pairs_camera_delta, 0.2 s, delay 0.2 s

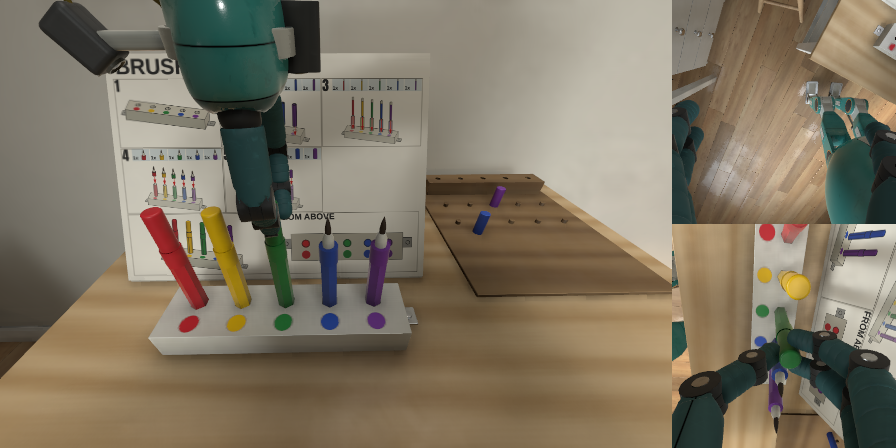R -56 -10 206, -1 76 65, -18 -64 74, 3, tips 0 -10 145, 12 11 146, -12 9 146. L -410 -86 -121, 0 80 60, 91 -25 33, 126, tips 0 75 145, 12 -74 147, -12 -74 147. Base. Head -24 37. Camera 278, 0 -80 -60

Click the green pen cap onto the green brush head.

R: position x=+0 y=+6 z=+4 grip=-3 thumb thumb_x=+0 thumb_y=+13 thumb_z=-6 index index_x=+0 index_y=-11 index_z=-4 middle middle_x=+0 middle_y=-12 middle_z=-5 | L: position x=+0 y=+0 z=+0 | base forward=+0 left=+0 turn_left=+0.0
